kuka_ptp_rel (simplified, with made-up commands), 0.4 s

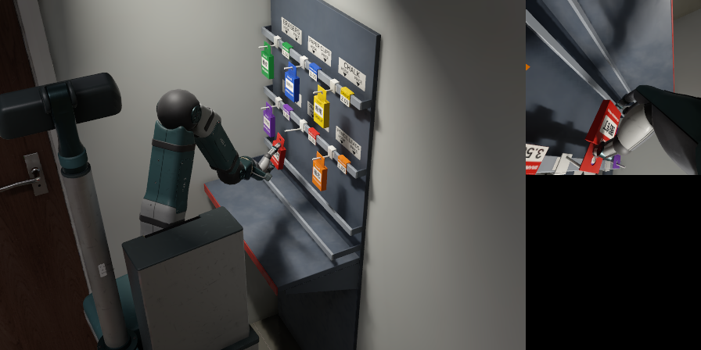R joints 57 16 135 -36 -158, 341 -484 235, 33 -93 17, 38 -4 -92, 49, tips 14 4 125, 16 92 126, 6 45 63. Torso joints 603. Base. Camera -1062 344 1287, 72 -40 -57, -50 -86 -3

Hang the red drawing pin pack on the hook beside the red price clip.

PTP_REL {A1 1.30, A2 -0.67, A3 0.81, A4 -1.63, A5 -5.31}
GRIP(34.2)
